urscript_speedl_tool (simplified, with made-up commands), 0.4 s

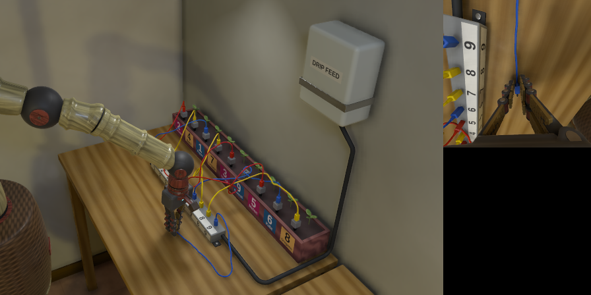R -120 1114 1180, -10 99 10, -70 0 -72, 12. Base. Camera 1141, 2 56 83, 100 -3 0

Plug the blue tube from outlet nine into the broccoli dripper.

speedl(in_tool([-0.038, -0.028, -0.212, -0.05, 0.35, -0.10]), a=5)
rq_move(255)
set_base([0.000, 0.000, 0.000])
